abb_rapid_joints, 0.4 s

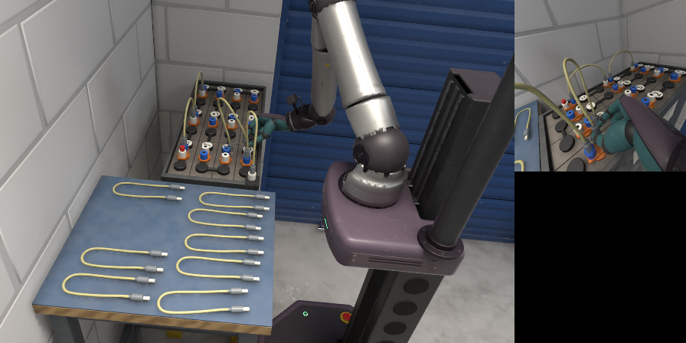R joints 60 48 -17 121 111 65 -101, 348 -318 70, 61 43 -67, 59 -80 3, 2, tips 16 35 124, 16 59 125, 7 45 62, -11 43 55, -22 42 51. Torso joints 717. Base. Camera 331 764 792, -1 -79 -61, -99 -5 9
MoveAbsJ [59.9,47.9,-16.7,120.8,111.0,65.1,-101.3], vmax, fine, tool0;
g_MoveTo 2.3;
Set_thumb [15.5,34.8,124.1];
Set_index [15.9,59.2,124.9];
Set_middle [6.6,45.0,62.0];
Set_ring [-10.6,43.2,55.4];
Set_little [-22.2,41.6,50.6];
Set_torso [717.4];
Set_base [0.0,0.0,0.0];

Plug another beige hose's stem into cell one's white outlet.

MoveAbsJ [60.9,49.4,-16.8,120.3,111.0,66.3,-102.7], vmax, fine, tool0;
g_MoveTo 0.0;
Set_thumb [16.4,46.8,121.0];
Set_index [17.7,48.4,121.0];
Set_middle [6.5,44.8,62.7];
Set_ring [-10.8,43.3,55.3];
Set_little [-21.7,41.5,50.8];
